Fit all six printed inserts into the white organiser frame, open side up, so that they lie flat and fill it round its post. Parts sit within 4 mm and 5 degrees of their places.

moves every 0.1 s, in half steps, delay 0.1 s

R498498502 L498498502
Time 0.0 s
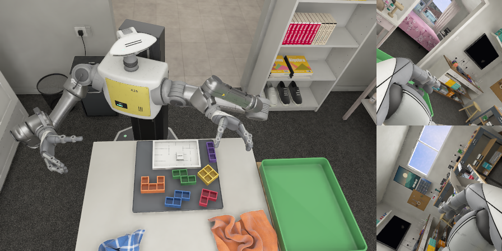C552 R410700376596486478478504402104t509490633i525612635m507613635r489613631e334780445 L554692385501515401400496498104t509510633i525388635m506387635r489387631e597724460

B498505500
B494517500
B488532500
B484541500
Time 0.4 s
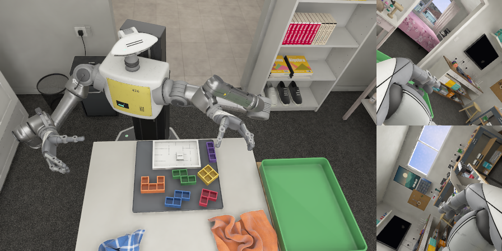C552 R415700377596485478478504402104t509490633i525612635m507613635r489613631e341780445 L559692386501515401400496498104t509510633i525388635m506387635r489387631e604724461

B484542500
B488533500
B493518500
hold
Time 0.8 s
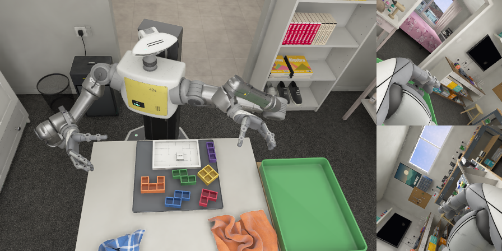C552 R433700379597486478478503403104t509490633i525612635m507613635r489613631e356780447 L577693388501515401400495498104t509510633i525388635m506387635r489387631e618724463

hold
L496496504
hold
hold
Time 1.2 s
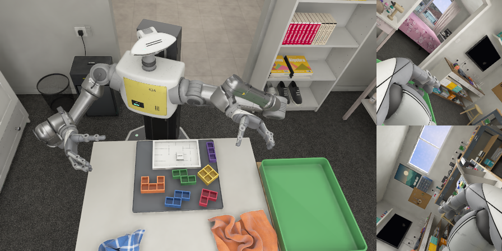C552 R430700379596485478478504403104t509490633i525612635m507613635r489613631e355780447 L574692388501515401400496498104t509510633i525388635m506387635r489387631e618724463

R500498504
hold
hold
hold
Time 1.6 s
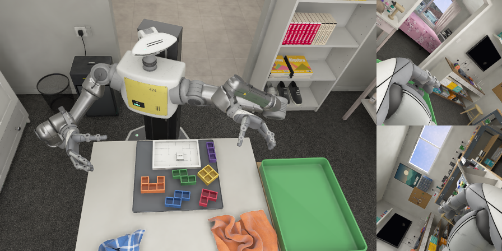C552 R431700379596486478478504402104t509490633i525612635m507613635r489613631e356780447 L575692388501515401400496498104t509510633i525388635m506387635r489387631e618724463

hold
hold
R498494502 L498494502
R498488502e500490500 L498486502e500488500
R498480502e500482502 L498478504e500480500
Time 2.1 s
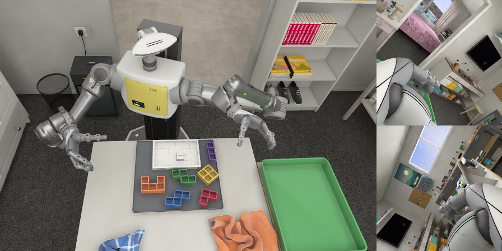C552 R431699379596486478478504402104t509490633i525612635m507613635r489613631e356780447 L575692388501515401400496498104t509510633i525388635m506387635r489387631e618724463

R498474504e500476502 L498474504e500472500
R498468504e502472502 L498468504e500468500
R498462502e502464500 L498462502e500462500
R498456502e500458500 L498456502e500456500
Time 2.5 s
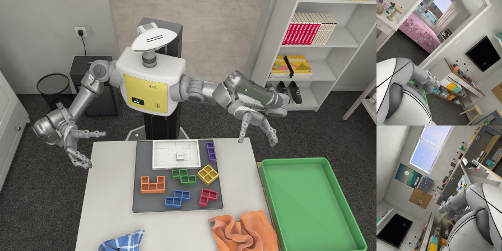C552 R431692379596486478478504402104t509490633i525612635m507613635r489613631e356773447 L575685388501515401400496498104t509510633i525388635m506387635r489387631e618717463

R498452502e500454498 L498450502e500452498
R498444504e499448494 L498444504e500448496
R498446504e499450494 L498444504e500448498
R498452502e500456498 L498450502e500452498
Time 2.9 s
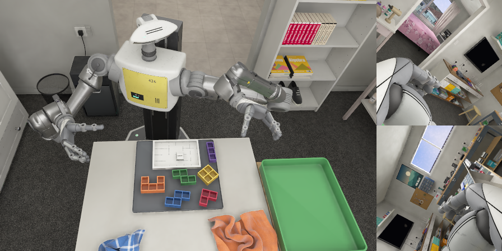C552 R431681379596486478478504402104t509490633i525612635m507613635r489613631e355762446 L575674388501515401400496498104t509510633i525388635m506387635r489387631e618707463

R498458502e500460502 L498456502e500456500
R498456502e500456500 L498454502e500456500
R498458504e500460500 L498456504e500458500
R498460504e502462500 L498460504e500460500
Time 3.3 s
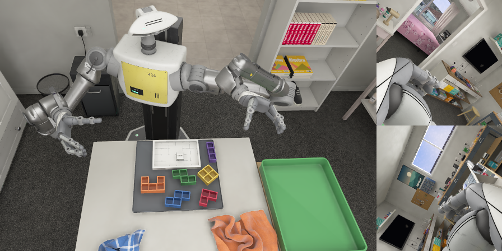C552 R431674379596486478478504402104t509490633i525612635m507613635r489613631e355755446 L575666388501515401400496498104t509510633i525388635m506387635r489387631e618700463

R498458502e502460500 L498460502e500458500
R498454502e502456500 L498454502e500454498
R498452502e500454500 L498452504e500452498
R498456504e500458502 L498454504e500454500
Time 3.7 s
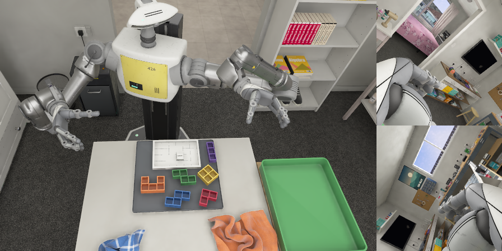C552 R431665379596486478478504402104t509490633i525612635m507613635r489613631e355747446 L575657388501515401400496498104t509510633i525388635m506387635r489387631e618691463

R498454504e500458500 L498454504e500454500
R498456504e502458500 L498454502e500456500
R498456502e502458500 L498456502e500456500
R498456502e500458500 L498454502e500454498
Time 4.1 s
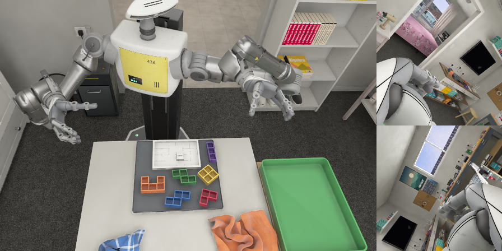C552 R431655379596486478478504402104t509490633i525612635m507613635r489613631e355737446 L575648388501515401400496498104t509510633i525388635m506387635r489387631e618682463

R498456502e500456500 L498454504e500454498
R498456504e500458500 L498456504e500456500
R498458504e502460500 L498458504e500458500
R498458504e502460500 L498458504e500458500
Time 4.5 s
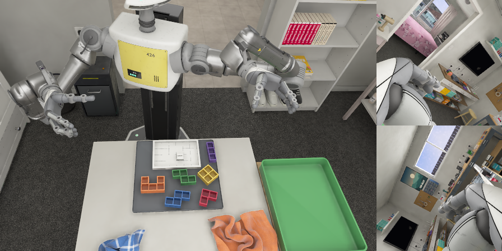C552 R431646379596486478478504402104t509490633i525612635m507613635r489613631e355728446 L575639388501515401400496498104t509510633i525388635m506387635r489387631e618672463

R498454502e502458498 L498454504e500454498
R498454502e500458500 L496454502e500454498
R498454504e500456500 L496452502e500454498
R498458504e500458502 L498456504e500456500
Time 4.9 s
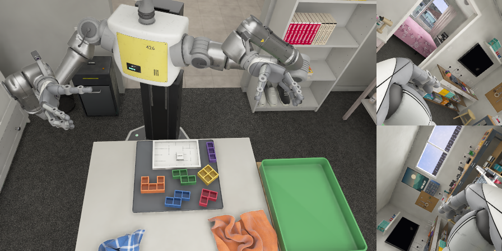C552 R431636379596486478478504402104t509490633i525612635m507613635r489613631e355717446 L575629388501515401400496498104t509510633i525388635m506387635r489387631e618661462

R498456504e502458500 L498454504e500456502
R498454502e502458498 L498454504e500454500
R498456502e502460500 L498456504e500456500
R498456502e500458500 L498454502e500456500
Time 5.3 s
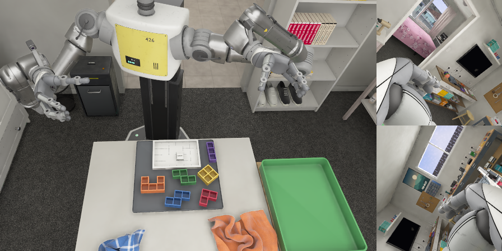C552 R431628379596486478478504402104t509490633i525612635m507613635r489613631e355710446 L575620388501515401400496498104t509510633i525388635m506387635r489387631e618654463

R498456504e500458500 L498454502e500456498
R496456504e500458500 L498456504e500456500
R496458504e500460502 L498460504e500458500
R498456504e500458500 L498456504e500456500
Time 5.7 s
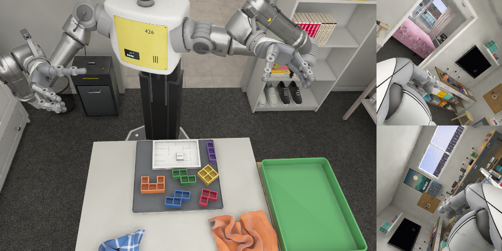C552 R431618379596486478478504403104t509490633i525612635m507613635r489613631e355699446 L575611388501515401400496498104t509510633i525388635m506387635r489387631e618643463

R498456504e502458500 L498454504e500456498
R498454504e502456498 L498454504e500454498
R498456502e502458500 L496456504e500454500
R498458502e500458502 L496456504e500454500
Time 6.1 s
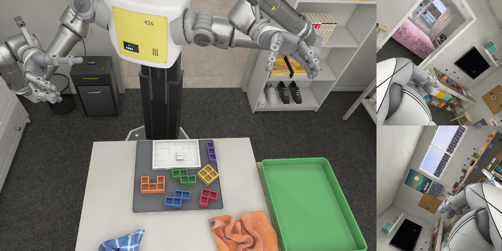C552 R431609379596486478478504402104t509490633i525612635m507613635r489613631e355690446 L575602388501515401400496498104t509510633i525388635m506387635r489387631e618634463

R498460504e502462504 L498458504e500456500
R498464504e503466506 L498464504e500462502
R498472504e503472506 L498470504e500468502
R498478504e500478502 L498478502e500476500
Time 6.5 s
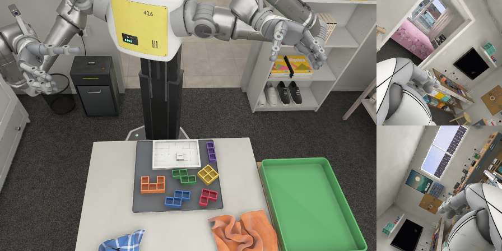C552 R431602379596486478478504403104t509490633i525612635m507613635r489613631e356682447 L575594388501515401400496498104t509510633i525388635m506387635r489387631e618626463

R496484504e500486500 L498484502e500484500
R496490502
hold
R498496504
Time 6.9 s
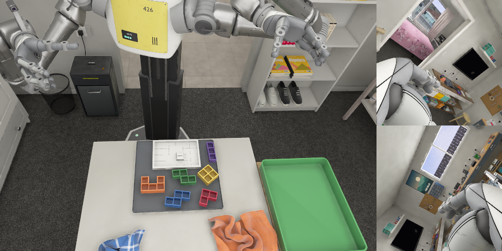C552 R431600379596486478478504403104t509490633i525612635m507613635r489613631e356681447 L575593388501515401400496498104t509510633i525388635m506387635r489387631e618625463

hold
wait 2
Li499500500m500503500
Li497500500m499521497r499514501
Li494500500m499551481r499542493
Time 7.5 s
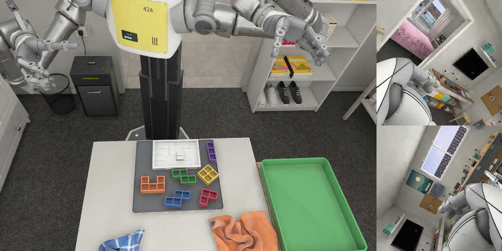C552 R431600379596486478478504402104t509490633i525612635m507613635r489613631e356680447 L575593388501515401400496498104t509510633i525387635m506388635r489387631e618625463

Li493500500m500557455r500564464
Lm501537452r501549446
Lm501512469r502522456
hold
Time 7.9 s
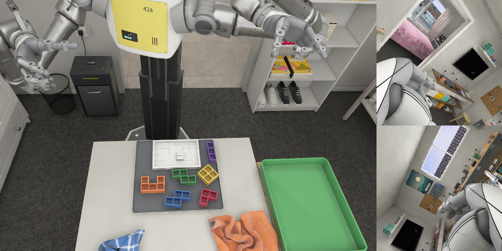C552 R431600379596486478478504402104t509490633i525612635m507613635r489613631e356680447 L575593388501515401400496498073t509510633i517389635m506452587r488456586e618625463

Lm500501496r501501493
Lr500500495
L496498502r500499496
L492504497500504502500
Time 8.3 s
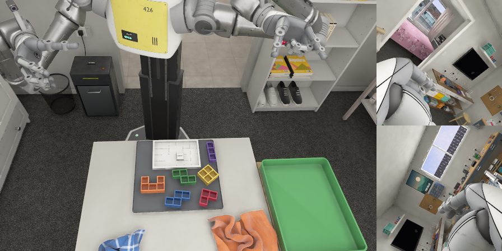C552 R431600379596486478478504402104t509490633i525612635m507613635r489613631e356680447 L575593388501515401400496498073t509510633i517389635m506453580r490457573e618625463

L483512490503510506500
L474522480503518510500e502512502
L461532474503524514500e502514504
L449544469506530520500e502518504
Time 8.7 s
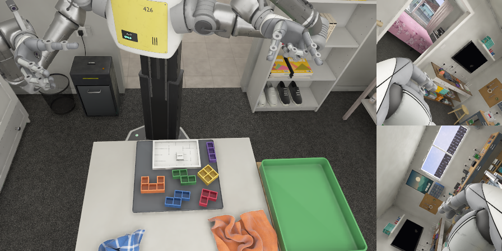C552 R431600379596486478478504403104t509490633i525612635m507613635r489613631e356680447 L572596385494516401400492505073t509510633i517389635m506453580r489456571e618626463

L436554466509536527500e503520506
L426562467510542537500e501530510
L415568474511544549500e501534512
L406568483514546561500e499538512
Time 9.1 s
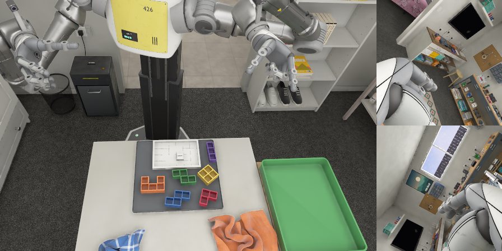C552 R431600379596486478478504403104t509490633i525612635m507613635r489613631e356680448 L558607377467517407408472528073t509510633i517389635m506453580r489456571e618630464

L397568494517546571500e497546510
L394562504522544584500e495548513
L395552516530540598500e493548515
L402538526539534611500e496552520
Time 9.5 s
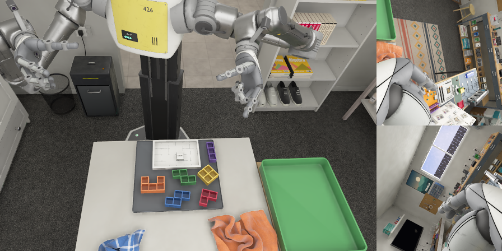C552 R431600379596486478478504403104t509490633i525612635m507613635r489613631e356680447 L536621375435501424446429545073t509510633i517389635m506453580r489456571e618638466

L415524530546528624500e493558527
L436512528558518637500e489564531
L465504515570510644500e485570532
L498506496579500651500e479570532
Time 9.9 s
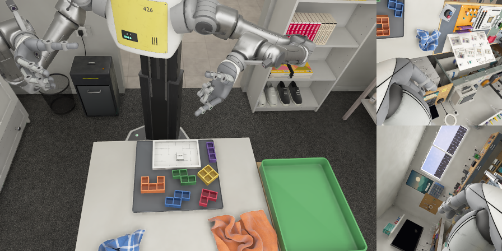C552 R431600379596486478478504403104t509490633i525612635m507613635r489613631e356680447 L518625381442462428543411512073t509510633i517389635m506453580r489456571e616653473

L530522473587488652500e475574535
L556554452593478650500e471580537
L573594443596468641500e467580537
L581640446599460631500e466574540
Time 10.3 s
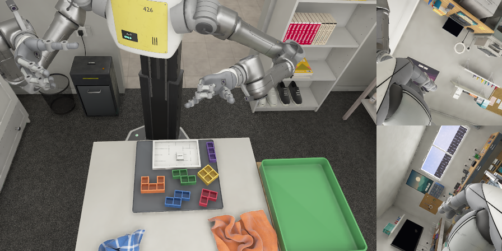C552 R431600379596486478478504402104t509490633i525612635m507613635r489613631e356680447 L528634372490481402599500490073t509510633i517389635m506453580r489456571e611667481

L575678463598454621500e468562541
L561702486595452607500e468552539
L544714514593452591500e469544537
L524712540590452576500e473536533
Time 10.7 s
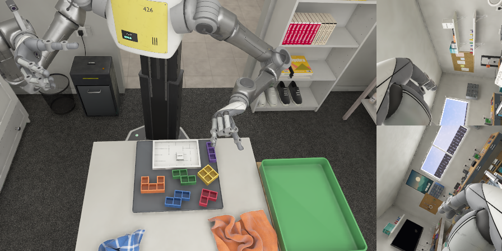C552 R431600379596486478478504403104t509490633i525612635m507613635r489613631e356680447 L543675365508551415563564544073t509510633i517389635m506453580r489456571e604679490

L506698560582456562500e476530526
L493676571573462549500e480524522
L485646576564468536500e483518516
L483610570551474527500e487514509
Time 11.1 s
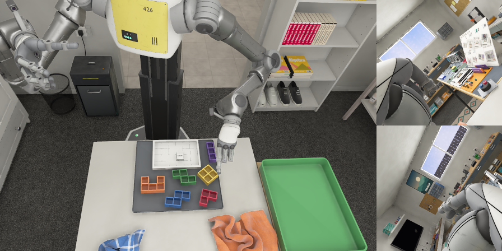C552 R431600379596486478478504402104t509490633i525612635m507613635r489613631e356680447 L544712377498588452522547585073t509510633i517389635m506453580r489456571e600684496

L483578556538482518500
L488548537525490512500
L494520519513494505500
hold
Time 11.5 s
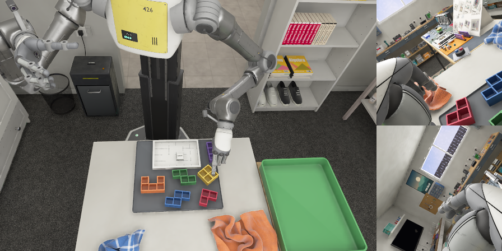C552 R431600379596486478478504402104t509490633i525612635m507613635r489613631e356680447 L541732390488597479503521598073t509510633i517389635m506453580r489456571e597686499

L498496502
hold
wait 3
L498496504
hold
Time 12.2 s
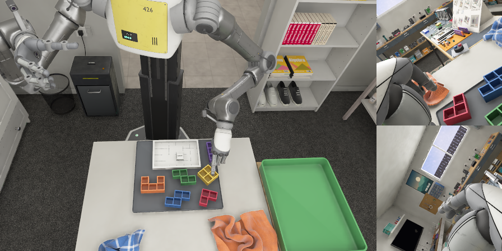C552 R431600379596486478478504402104t509490633i525612635m507613635r489613631e356680447 L541732390488597480502521598073t509510633i517389635m506453580r489456571e597686498

hold
Lt500498501i499501500
L500500502t501494501i500504501
L500502502t502491500i500506500
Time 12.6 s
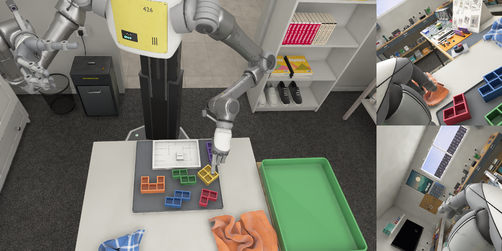C552 R431600379596486478478504402104t509490633i525612635m507613635r489613631e356680447 L540732391488597480502521598069t509508633i516394636m506453580r489456571e597686499

L500506502t502490500i500507499
L498512502t501494499i500507499
L498516504t501495499i500507499
L498520504t501493500i500509500
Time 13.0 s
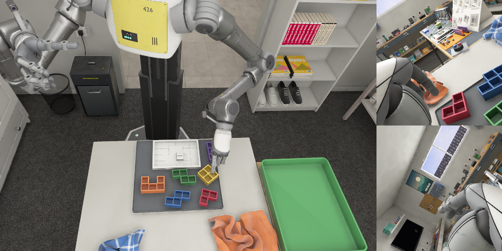C552 R431600379596486478478504402104t509490633i525612635m507613635r489613631e356680447 L541735391488597480502521598053t511497634i516403635m506453580r489456571e596688499

L498526502t502491500i500510500
L498530502t502490500i500510500
L500530502t502489500i500510500
L500530502500502500500t502489500i500511500
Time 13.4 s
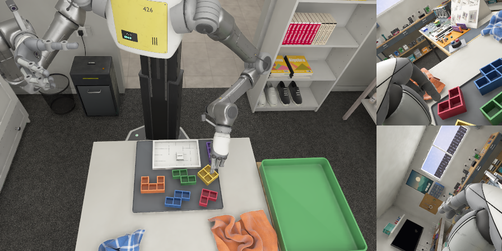C552 R431600379596486478478504402104t509490633i525612635m507613635r489613631e356680447 L541741391488597480502521598034t513485634i516416635m506453580r489456571e593690501

L500526502t502491500i500511500
L498522504t501493500i500511500
L498518504t501493500i500505500
L500514502t501492501i500505500
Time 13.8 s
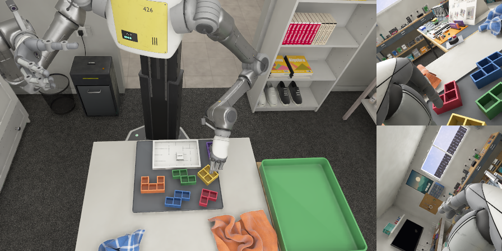C552 R431600379596486478478504403104t509490633i525612635m507613635r489613631e356680447 L540746391488597480503521598019t514476634i517428635m506454580r489456571e592692501

L500508502t500501500
Lt500496499i501510498m500499499r500500498
L500500502t500498500i499501500m500499501r500501500
Lt500496500r500500501
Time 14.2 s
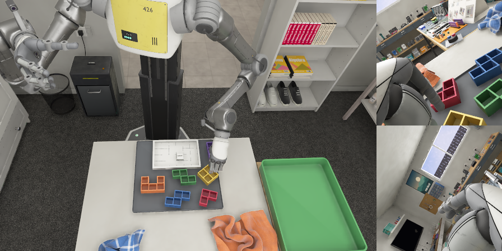C552 R431600379596486478478504402104t509490633i525612635m507613635r489613631e356680447 L541748391488597480503521598010t515470634i517435635m507453579r489457570e591693502

Lt500501500i500498500m500500501
L498498502t500495499i501506499m500500499r500500499
L498506502t500498500i500499500m500501500r499500500
L498544500r499500500e480520500
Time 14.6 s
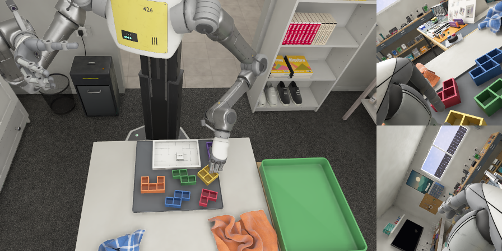C552 R431600379596486478478504402104t509490633i525612635m507613635r489613631e356680447 L541748391488597480503521598006t516467634i517435635m507453580r489457571e590693502

L498578500500498500500t500501501i500499501r500500501e460534504
L496570500t500497500i500503500e462530504
L498538502t501495500i500505500m500499500
L500514502t500497499i500503499
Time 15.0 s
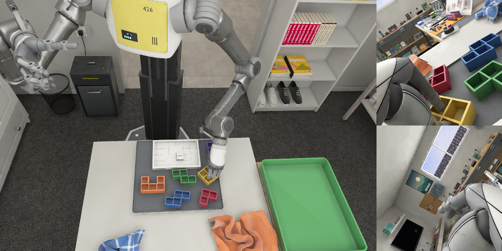C552 R431600379596486478478504403104t509490633i525612635m507613635r489613631e356680447 L540761390488597480502520598006t516466634i517435635m507454580r489457572e584698503

Lt501494498i501506498m500500498r500500498
Lt501488496i502512496m500500496r500500497
Lt501486496i502514495r500500497
Lt501486496i502512496m500500497r500500497
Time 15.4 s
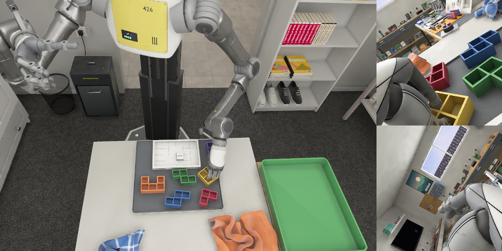C552 R431600379596486478478504402104t509490633i525612635m507613635r489613631e356680447 L540762390488597480502520598000t517462633i517439634m507453577r489457569e583699503

L498494502t501487496m500500497r500500497
L498484502t501487496m500500497r500500497
L498468502t501487496i502513495m500500497r500500497
L497448506500494500500t501487496m500500497r500499497
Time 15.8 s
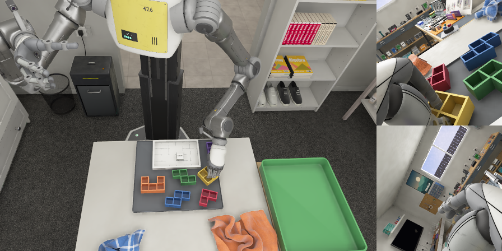C552 R431600379596486478478504402104t509490633i525612635m507613635r489613631e356680447 L540760390488597480502521598000t517461633i518439635m507452574r489457566e584698503

L489436513500486500500t501487496m500500497r500499497
L480448522500476500500t501487496m500500497r500499497
L473470529500468498500t501487496m500500497r500499498
L469486531500462498500t501486496m500499497
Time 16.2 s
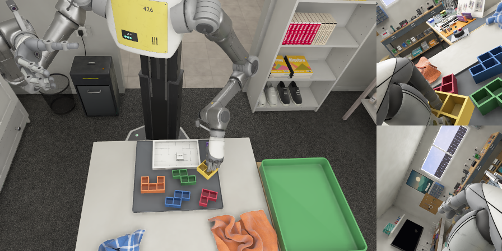C552 R431600379596486478478504402104t509490633i525612635m507613635r489613631e356680447 L537749394491597478487520597000t517461634i517439634m507452570r489455561e578701508

L467494531500462500500t501486495r500498499e399550536
L469500531500462500500t501487495e398542530
L471500531500462500500t501487495e396536528
L471500531500462498500t501487496e396530522
